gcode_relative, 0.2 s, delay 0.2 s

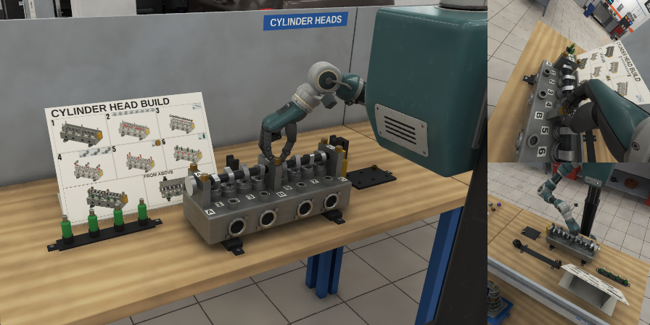R 450 47 178, 1 1 -100, 34 94 1, 8, tips 16 34 124, 24 60 126, 6 54 125, -10 43 56, -22 42 51. Base. Camera -424 635 640, 79 -45 -42, -48 -88 3

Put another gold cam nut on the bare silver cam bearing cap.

G91 G1 X0.3 Y-0.5 Z-1.1 A-0.2 B0.0 C1.3 S10.0
M100 (thumb) -0.4 -5.1 0.7
M100 (index) 0.4 5.7 1.3
M100 (middle) 0.0 2.7 0.5
